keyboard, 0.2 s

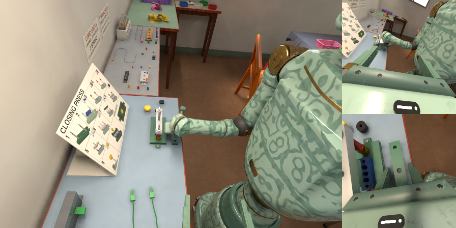R 88 722 625, -3 82 57, 100 0 4, 48. L 139 424 160, 10 18 98, 99 -10 -9, 110. Base. Camera 738, 7 70 72, 100 -10 0

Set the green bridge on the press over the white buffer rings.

R> f1 x23
